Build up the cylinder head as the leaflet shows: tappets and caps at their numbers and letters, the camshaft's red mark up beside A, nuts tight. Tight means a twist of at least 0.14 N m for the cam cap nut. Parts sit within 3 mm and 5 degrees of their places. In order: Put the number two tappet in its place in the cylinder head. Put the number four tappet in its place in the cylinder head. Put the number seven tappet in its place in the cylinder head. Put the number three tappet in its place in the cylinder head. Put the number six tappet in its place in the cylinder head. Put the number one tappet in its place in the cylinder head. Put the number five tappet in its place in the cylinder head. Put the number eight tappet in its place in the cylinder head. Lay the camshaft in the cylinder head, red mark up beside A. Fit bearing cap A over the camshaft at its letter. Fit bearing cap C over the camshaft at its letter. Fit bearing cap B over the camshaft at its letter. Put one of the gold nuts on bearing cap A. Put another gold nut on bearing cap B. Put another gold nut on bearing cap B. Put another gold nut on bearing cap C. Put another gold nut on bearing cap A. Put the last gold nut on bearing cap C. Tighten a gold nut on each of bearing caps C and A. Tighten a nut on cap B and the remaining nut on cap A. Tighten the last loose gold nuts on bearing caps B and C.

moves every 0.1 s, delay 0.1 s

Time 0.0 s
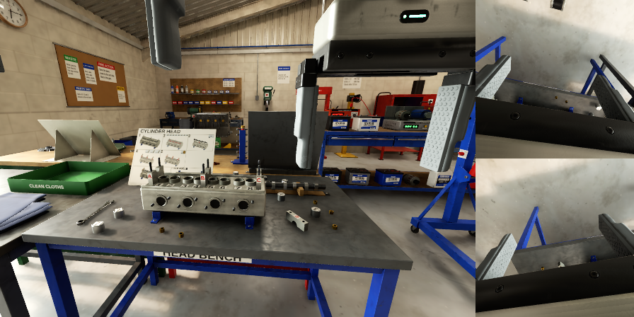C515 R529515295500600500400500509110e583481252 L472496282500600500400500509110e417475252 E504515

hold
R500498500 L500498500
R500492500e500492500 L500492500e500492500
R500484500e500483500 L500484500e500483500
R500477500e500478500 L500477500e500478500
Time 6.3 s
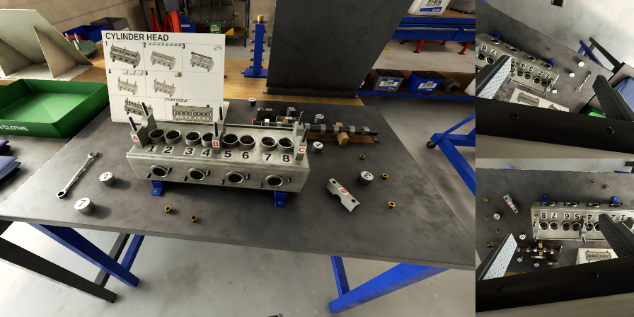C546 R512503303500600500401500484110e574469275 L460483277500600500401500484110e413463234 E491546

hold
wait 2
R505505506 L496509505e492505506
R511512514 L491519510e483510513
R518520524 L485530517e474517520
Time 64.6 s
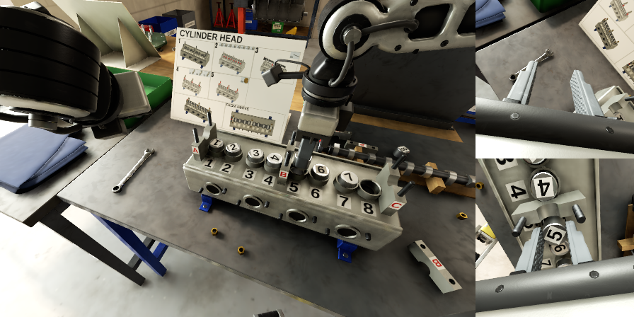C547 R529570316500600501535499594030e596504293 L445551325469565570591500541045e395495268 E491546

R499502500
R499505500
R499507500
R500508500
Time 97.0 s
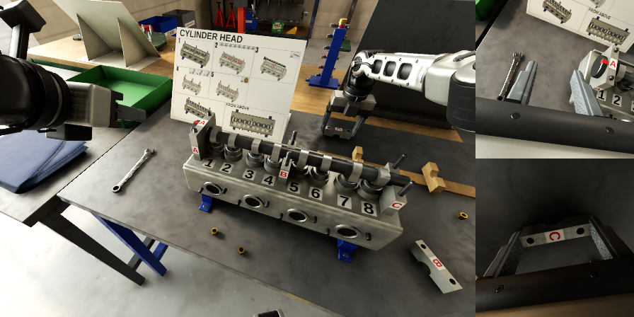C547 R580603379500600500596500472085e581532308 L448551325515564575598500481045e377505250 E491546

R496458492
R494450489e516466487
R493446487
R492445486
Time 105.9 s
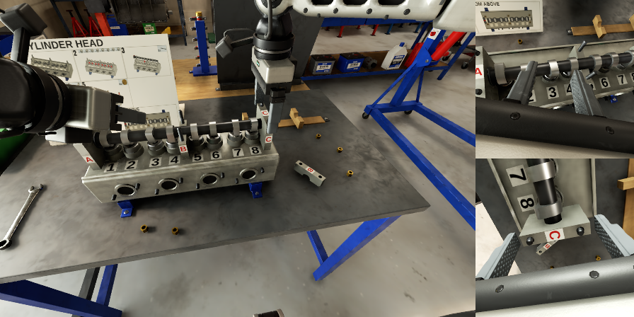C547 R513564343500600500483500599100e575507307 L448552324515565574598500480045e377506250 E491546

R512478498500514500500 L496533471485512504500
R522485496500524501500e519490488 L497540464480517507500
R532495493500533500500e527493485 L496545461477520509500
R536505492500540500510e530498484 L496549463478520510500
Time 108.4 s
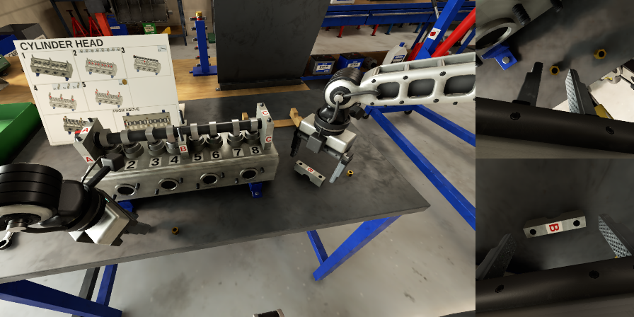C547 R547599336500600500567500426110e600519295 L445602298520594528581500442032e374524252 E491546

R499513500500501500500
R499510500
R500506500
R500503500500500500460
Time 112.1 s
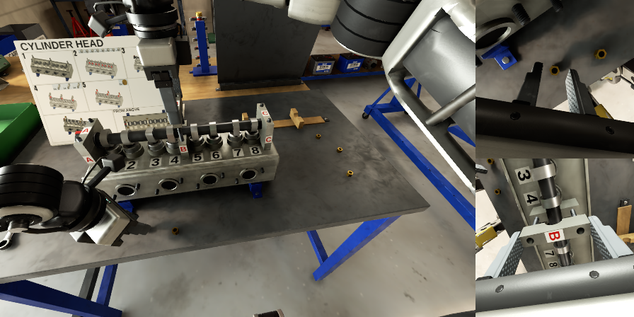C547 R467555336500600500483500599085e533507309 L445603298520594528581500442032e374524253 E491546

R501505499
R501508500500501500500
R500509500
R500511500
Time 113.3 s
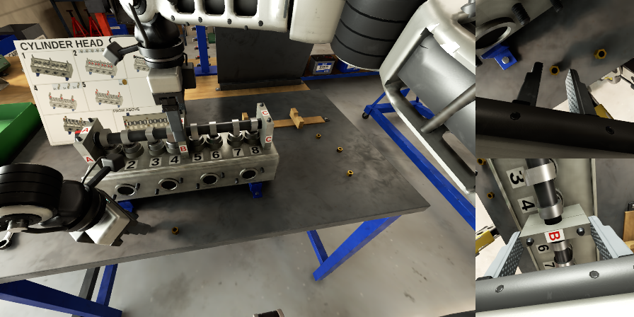C547 R467565336500600500484500599085e534511310 L445602298520594528581500442032e374524253 E491546

hold
L501500501500512500500e498506496
L502501501500525500500
L502502501500530500500
L503502501500529500500
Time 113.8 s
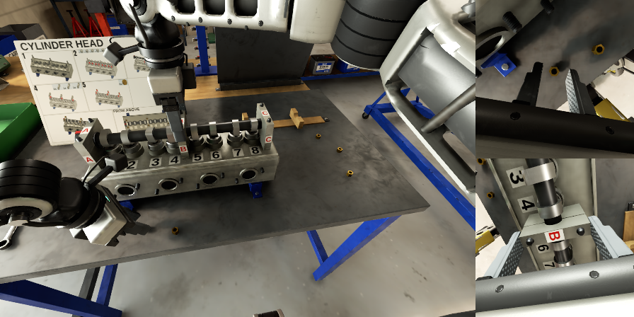C547 R467565336500600500484500599085e535511310 L445603298524594524570500428032e373526251 E491546

L502504500500519500500
L501507500
L500510500
L500510500
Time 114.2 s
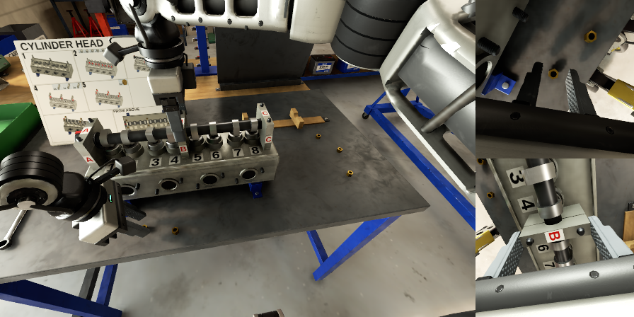C547 R467565336500600500484500599085e534511310 L446604298530594516547500412032e374526252 E491546

L499507500
R500501500500500500515 L500504500500500500468
L500502500
hold
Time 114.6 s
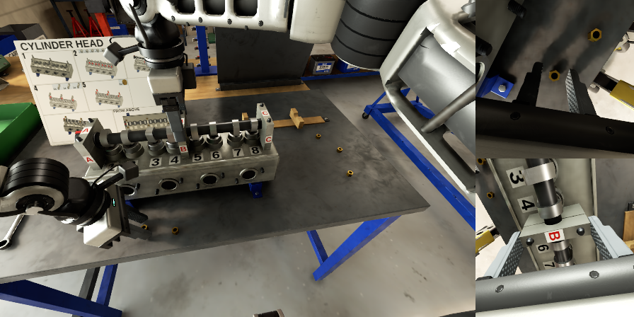C547 R467565336500600500484500599100e535511310 L446608298530594516547500412015e374527253 E491546

hold
R500498500 L500498500
R500491500 L500491500
R502482501 L500481500
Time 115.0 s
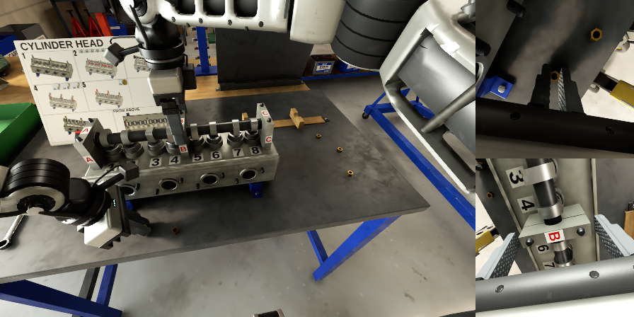C547 R467565336500600500484500599100e535510310 L446607298530594516548500412012e374526253 E491546

R510479504500501500500 L499469501
R520480509500502500500 L498459502
R536484515500503500500 L496451504500498500500e498481487
R548488521500504500500 L494447507500495500500
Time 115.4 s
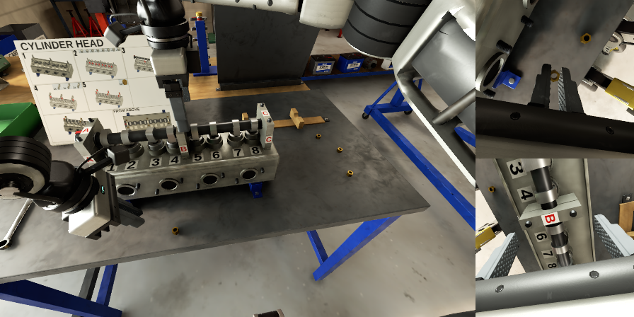C547 R473557338500600500486500599100e541507310 L445593299530594517548500412012e372521248 E491546

R555493523500505500500 L490447511499487500500
R555497524500506500460 L485449516499479500500
R555499524500507500460 L480455521500474500500
R555500524500507499460 L476462525500472500500
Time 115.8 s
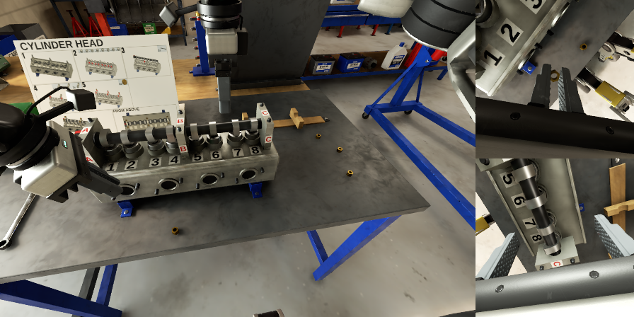C547 R493554347499600500493500600088e555506311 L441573303527594521563500422012e372516244 E491546

R555502524500508499473 L471468529500472500500e503486499
R555503524500508500500 L468472531500474500500
R556505523500508500500 L471480528500480500500
R555508523500508500500 L478488522500487501500
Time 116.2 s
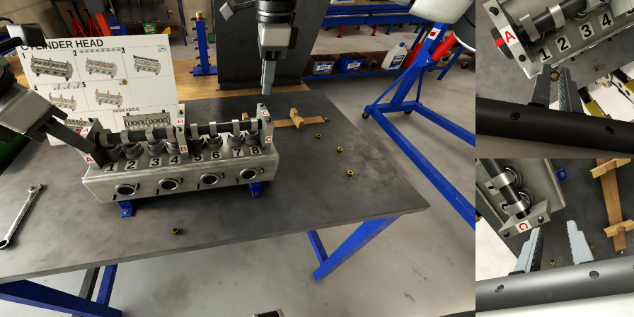C547 R520555358499600500505500600032e573509308 L428557316516594530590499456012e373510244 E491546

R554511524500509500500e520506495 L486499514501493501500
R553515523500509499500 L493507507
R550521522500508499500 L498507502500499500500
R548529521500508500500
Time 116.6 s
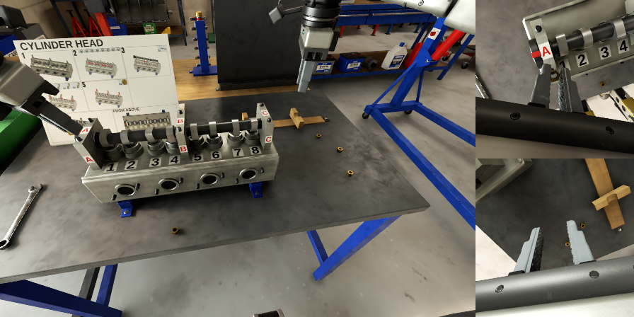C547 R540559367500600500517500599032e579512307 L423556321512594532594500465012e374510245 E491546

R544537519500508500500
R538542516500507499500
R530548513501506499500
R523552511501506500500
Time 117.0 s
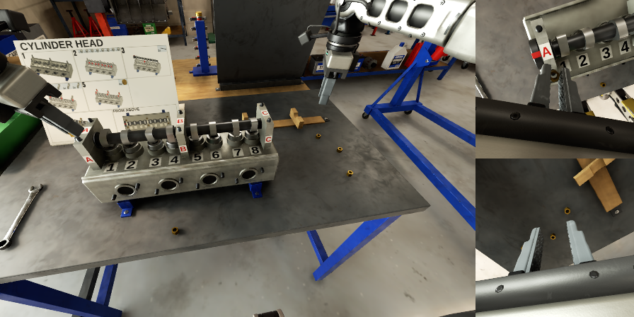C547 R558574375500600499528501596032e583520307 L423557321512594532594500465012e374510245 E491546

R516553507501505500500
R509549504500503500500
R504539502500502500500
R501528501
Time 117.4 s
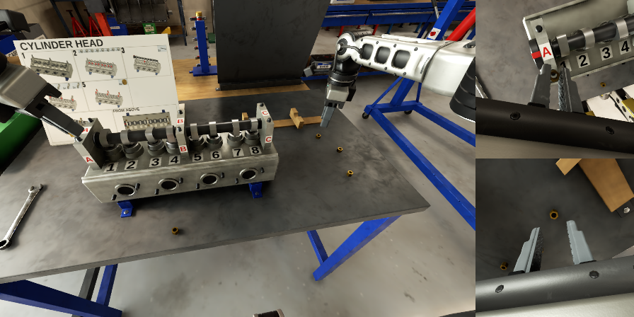C547 R566596378500600500534500594032e582531308 L423557321512594532594500465012e374510245 E491546

R500514500
hold
R500500500
hold
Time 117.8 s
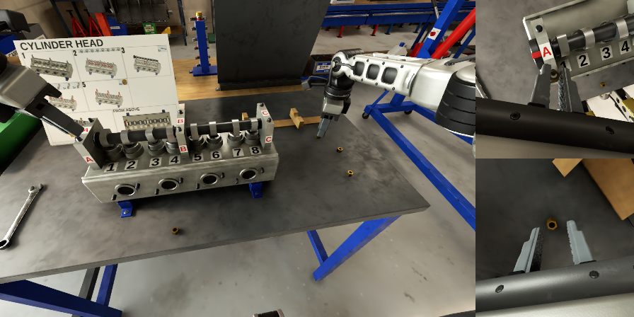C547 R566603378500600500535500594032e581534309 L423557321512594532594500465012e374510245 E491546

L500501500
L500502501
L500503501
L500504501
L500505500
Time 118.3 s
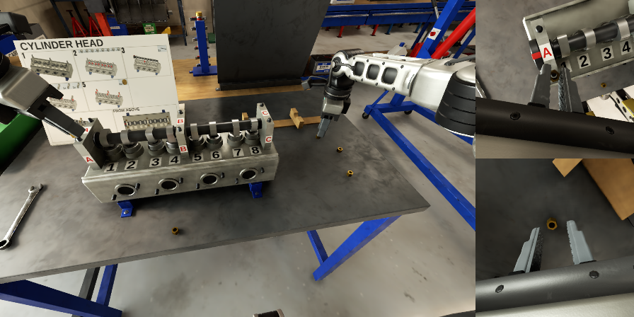C547 R566603378500600500535500594032e581534309 L423558322512594532594500465012e374510246 E491546

L500505500
L500503500500502500500
L501501500501512500500
L501501500500523500500
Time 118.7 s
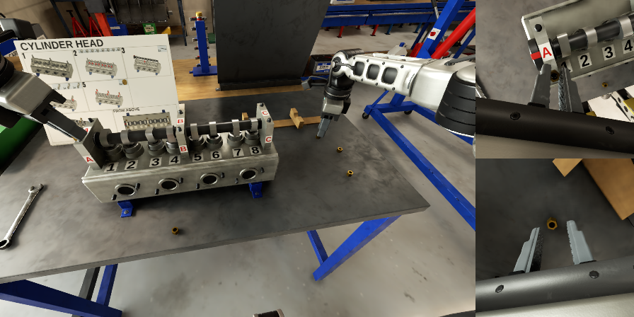C547 R566603378500600500535500594032e581534309 L423559321514594531591500458012e373511245 E491546

L501501500500529500500
L501501500500528500500e500501501
L500499500500518500500
L500497500
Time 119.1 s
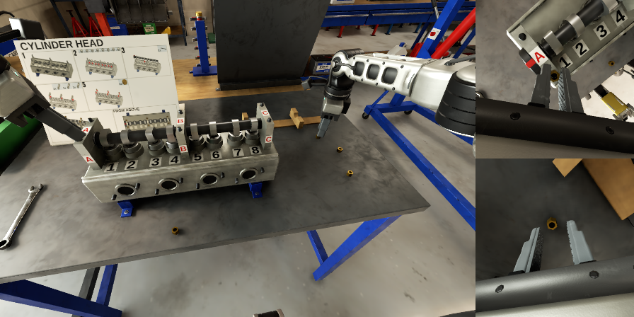C547 R566603378500600500535500594032e581534309 L423559321524594524570500429012e373512246 E491546

hold
L500496501
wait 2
R498501499500501500500
R496502498
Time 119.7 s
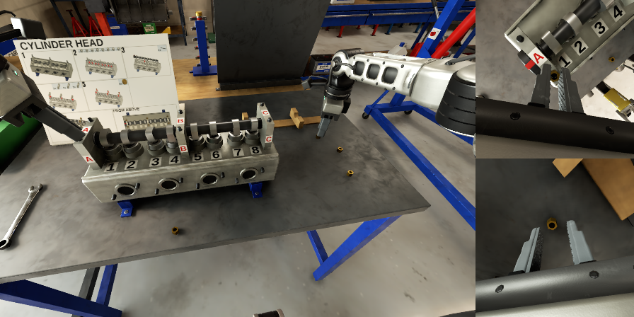C547 R566603378500600500536500593032e581534309 L423559321525594523570499428012e374512246 E491546

R497505499501501500500
R500508500
R501510500
R500510500
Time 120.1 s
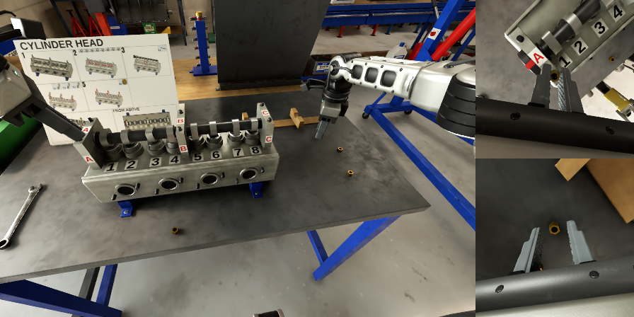C547 R566606378500600501536499593032e581536309 L423559321525594523570499428012e374512246 E491546

R500507500
R500504499500500500468 L500496501501500500514
hold
R500501500
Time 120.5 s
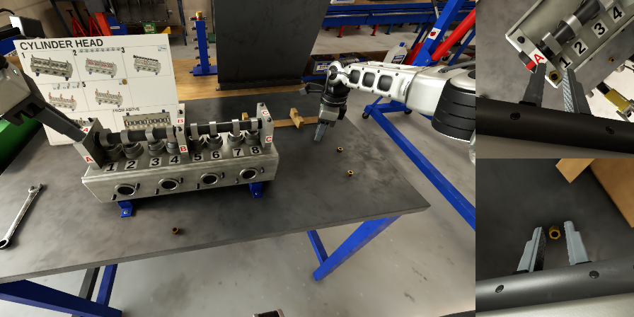C547 R565608378500600501536499593012e581537309 L423558322525594524570500428026e374512246 E491546

hold
R500499500 L500500499
R499490500500499500500 L501492499
R497479500500498500500 L502484498500501500500
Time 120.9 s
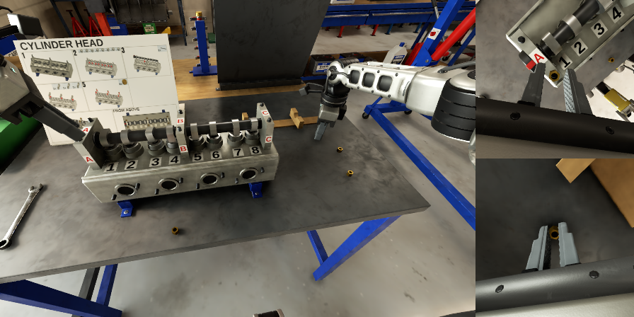C547 R565608378500600501536500593012e580537309 L423558321525594524570500428026e374512246 E491546

R486470501500495500500 L508483495499503501500
R474466502500491500500 L515488490498505502500
R460466503500486500500e481481508 L528498483498508503500
R451469503499482500500 L537508477497512504506
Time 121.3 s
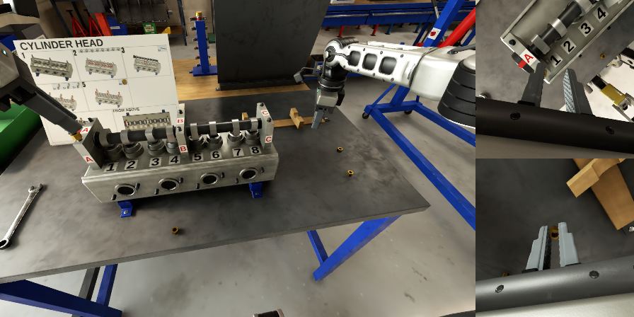C547 R555593379500600501524499597012e578529310 L430552317524595520565500424026e375509248 E491546

R446473504499479499500 L542517473496517505500
R445477504500478500500 L543523472495520506500
R444478502500476500500 L541528473496521507500
R444478499500474500500 L538533475496522508500e520494531
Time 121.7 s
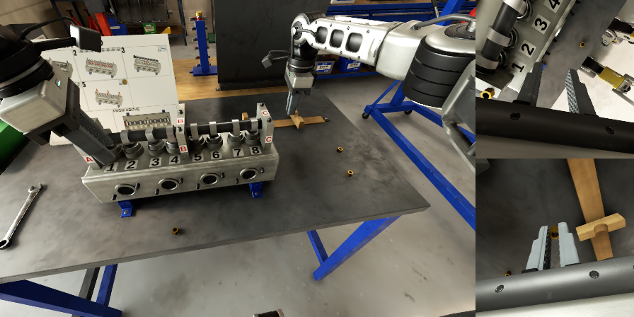C547 R535584380500600500496500600012e566526313 L446560307520598510545500411032e378507254 E491546

R445478494500473500500 L532540478497523508500e523497533
R446478490500473500500 L527546482498522508500e524503534
R447478485500473501500 L520550486499521507500e522510532
R449479480500473501500 L514552489499519507500
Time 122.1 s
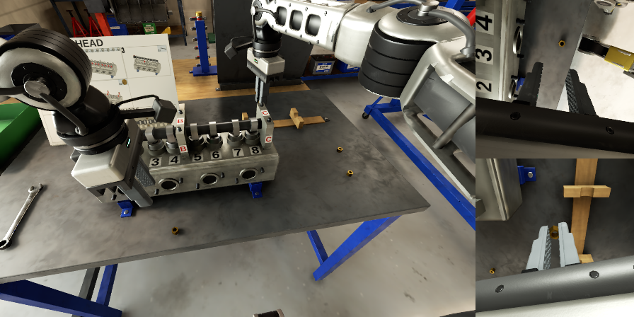C547 R509573376500600500453500588012e546521314 L459580298508600501510500401032e390507271 E491546

R451478476500473500500 L509551493499515506500
R453478471500474500500 L506547496500512505500
R454478467500475500500 L502536498501508503500
R457479464500477500500 L500525499501504501500
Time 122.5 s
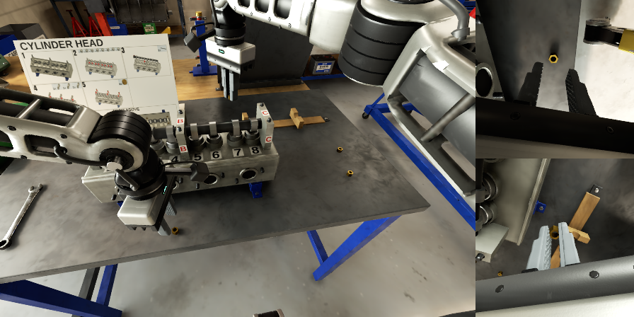C547 R491565366500600501426500567012e540517312 L462599295501600499492500400032e397514279 E491546

R457480462500479500500 L500513500
R458482462500482500500
R463486466499486500500 L500500501500500500500
R470492472499490500500
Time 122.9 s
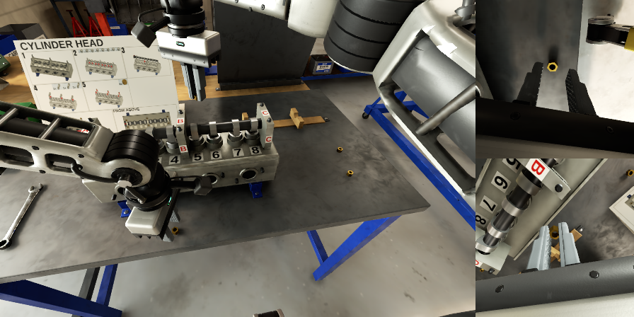C547 R471556349500600501409500541012e531511309 L462603296500600500490500400032e398518282 E491546

R481501483500494501500
R491507491 L500499500
R497507497
hold
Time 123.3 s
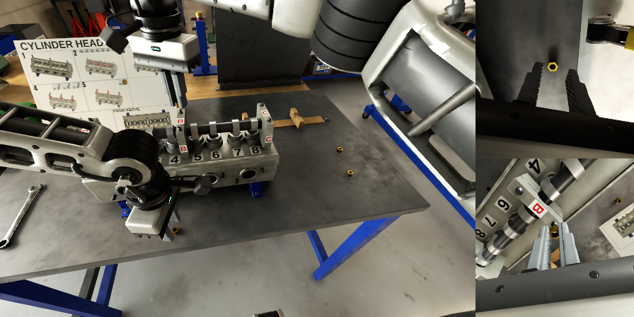C547 R466558343499600501407499536012e528511308 L462603295500600500490500400032e398518282 E491546

hold
hold
R501501501
R502503501
R502505500
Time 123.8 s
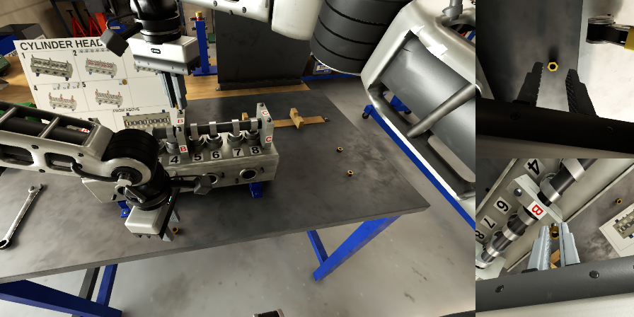C547 R466558344499600501407499536012e529512309 L462603296500600500490500400032e398517282 E491546

R501505500
R500504500
R500503500500501500500
R501502500499511500500
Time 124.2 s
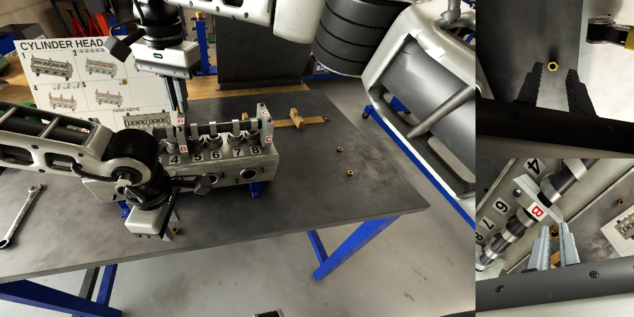C547 R466560344499600501407499536012e529512309 L462603296500600500490500400032e398517282 E491546

R501501500500523500500
R501501500500534500500
R501501500500540500500
R501501500500543500500e499495499
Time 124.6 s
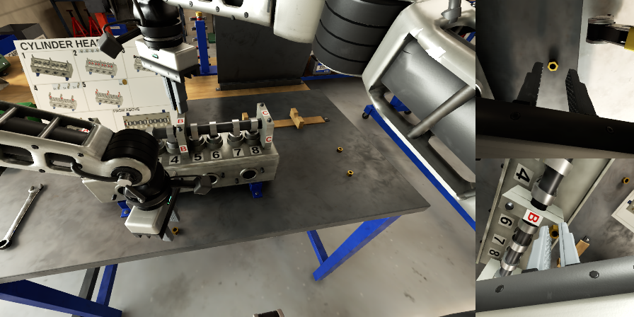C547 R466560344499600501426499567012e529512309 L462603296500600500490500400032e398517282 E491546

R501501500500542500500
R501501500500537500500
R501501500499530500500
R501499500500518500500
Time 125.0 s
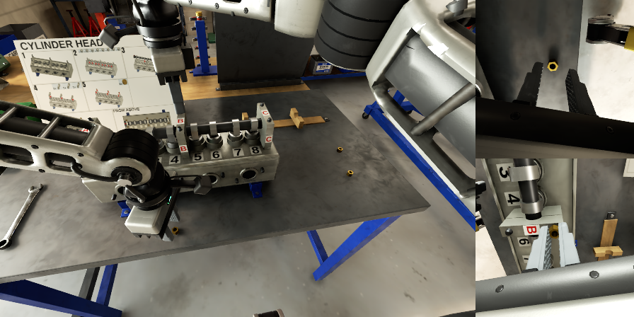C547 R466560344500600501478499598012e529510308 L462603296500600500490500400032e398517282 E491546

R501497501500507500500
hold
R501496501
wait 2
L501501501500509500500
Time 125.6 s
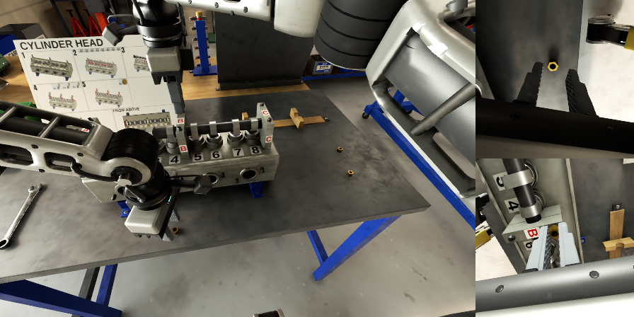C547 R466560343500600500484500599012e529510308 L462603295500600500490500400032e398517281 E491546

L502503503500516500500e505498503
L502505502500513500500
L501507501
L501509499
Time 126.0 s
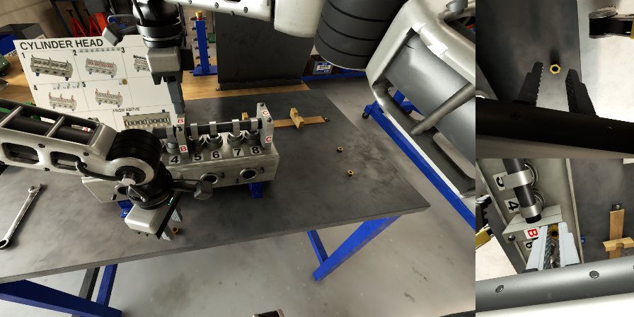C547 R466560343500600500484500599012e529510308 L463604296500600500475500403032e399517282 E491546

L501509500
L500507500
R501496501500500500514 L500504500500500500468
hold
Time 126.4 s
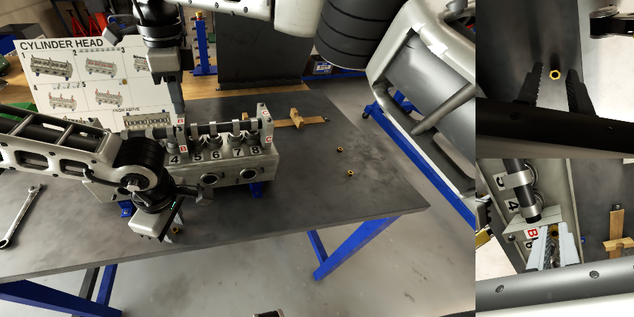C547 R466560343500600500484500599012e529510308 L463608296500600500474500403032e400519283 E491546

hold
hold
R499499499
R501492499 L500500500
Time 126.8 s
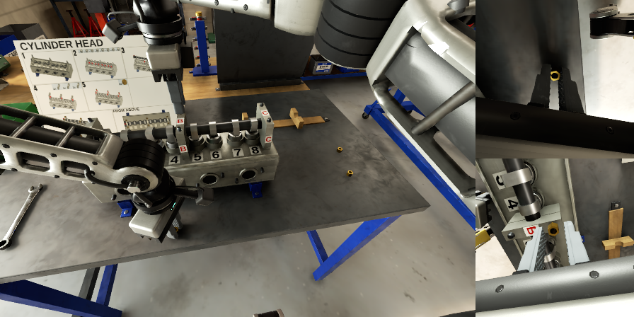C547 R466559344500600500484500599026e529510308 L463608296500600500474500403012e400519283 E491546

R505483499 L500498500
R517480499 L500489500
R531483499 L500477500
R547488499 L501462502500498501500
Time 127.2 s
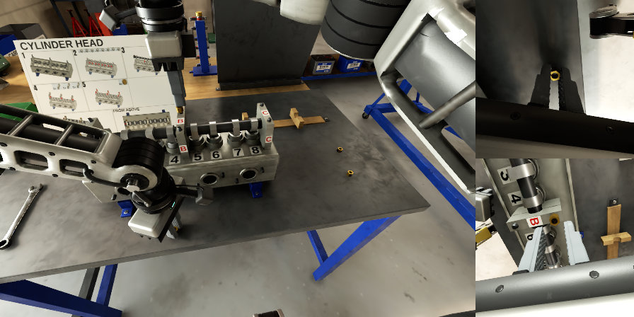C547 R469554343500600500484500599026e532507308 L463606296500600500474500403012e400519283 E491546

R557493498 L501450504500497501500
R561497498e561493499 L501442509500496500500
R562499498 L502440515500495500500
R562502498499497500500 L504442523499494500500e506474493
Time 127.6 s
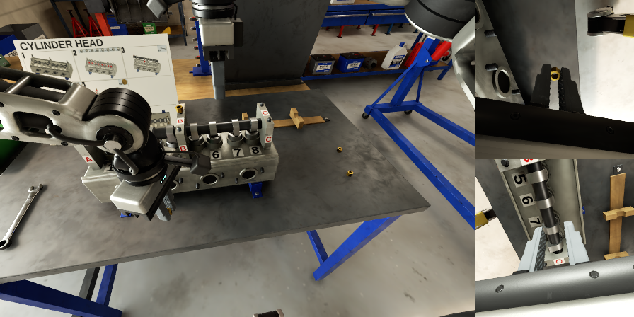C547 R491550343499600501484499599026e555503309 L463587298500600501478501402012e397509278 E491546

R562504498499494501500 L506447531499495500500e513477499
R561505498499488502500 L508455541500495500500
R560505497498483504506 L508463547500495500500
R559508497497478505500 L508473546500496500500
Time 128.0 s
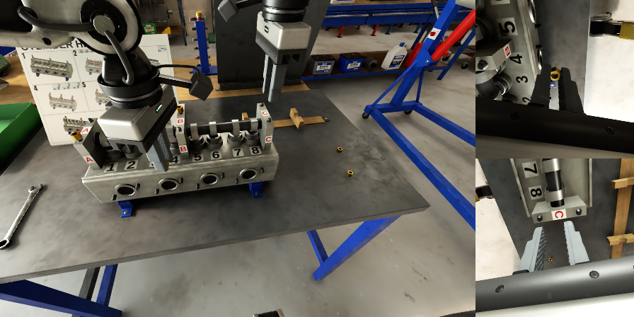C547 R520551341497600500471499596026e586507302 L466562314500600500487500401012e405499279 E491546

R558511497497475505500 L507483539
R556514496496473505500 L504496525501499501500
R555518496495472505500 L501506512
R552524496494472505500 L500507504
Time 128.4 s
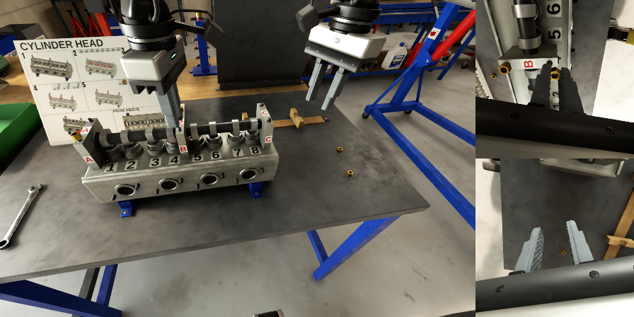C547 R545557340490599492439500579032e602516293 L468557327500600500490500401012e411500283 E491546

R550529496494471505500e519515484
R546535496494471504500
R541541496494472503500
R534548497494474502500
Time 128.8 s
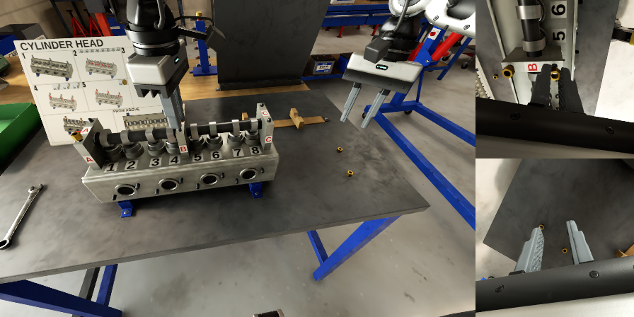C547 R563568338488597481414500552032e608522288 L468558328500600500490500401012e411500284 E491546

R527552497494476502500
R519553498495480501500
R512551498496484501500
R506541499498490500500
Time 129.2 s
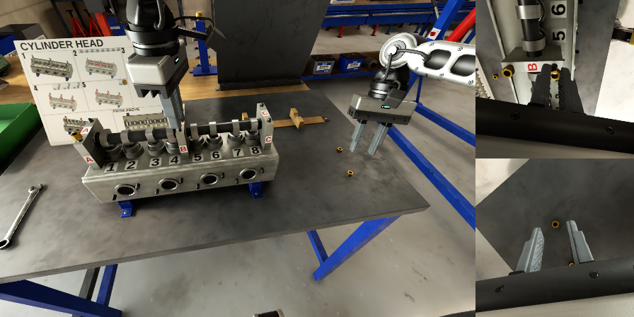C547 R576592337495595468401500517032e607531290 L468558328500600500490500401012e411500283 E491546

R502529500499495500500e495505506
R500514500500498500500e497500503 L500500500
R500504500500499500500e499500501
R500500500
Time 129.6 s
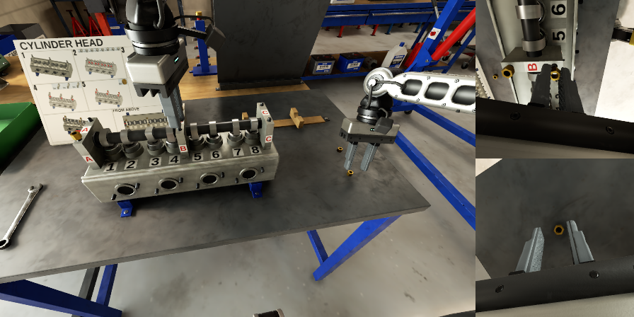C547 R577602337497594466400500510032e606532291 L468558328500600500490500401012e412500283 E491546

hold
hold
L500502500
L501503501
